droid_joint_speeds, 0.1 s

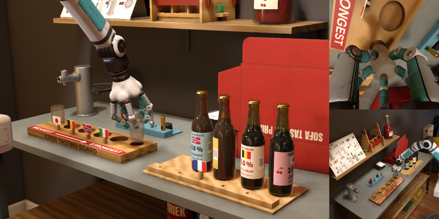R joints 4 37 99 -10 26 42, 686 -60 108, 30 -10 -95, 75 -59 30, 45, tips 0 -31 146, 27 -9 146, 18 24 146, -18 24 146, -29 -10 146. Torso joints 712. Camera -522 -933 510, 82 52 -24, 53 -85 -2

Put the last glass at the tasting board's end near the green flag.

[0.05, 0.11, -0.17, 0.34, 0.22, -0.42, 0.81, 0.000, 0.000, 0.000, 0.000, 0.000, 0.000, 0.000, 0.000, 0.000, 0.000, 0.000, 0.000, 0.000, 0.000, 0.000, 0.000]
